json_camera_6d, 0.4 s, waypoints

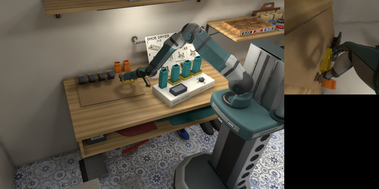R -95 -106 1560, -19 10 98, -98 1 -19, 74, tips 16 2 124, 24 94 125, 6 86 125. Base. Camera 1751, 1 -78 -62
{"arm": {"position": [-0.095, -0.106, 1.560], "rotation": [0.034, 0.994, -0.100, -0.982, 0.015, -0.190], "gripper": 0.074, "thumb": [0.016, 0.002, 0.124], "index": [0.024, 0.094, 0.125], "middle": [0.006, 0.086, 0.125]}, "base": [0.000, 0.000, 0.000]}

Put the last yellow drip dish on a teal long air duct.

{"arm": {"position": [-0.108, -0.116, 1.469], "rotation": [0.098, 0.991, -0.094, -0.963, 0.070, -0.262], "gripper": 0.059, "thumb": [0.016, 0.005, 0.124], "index": [0.023, 0.089, 0.126], "middle": [0.006, 0.086, 0.125]}, "base": [0.000, 0.000, 0.000]}
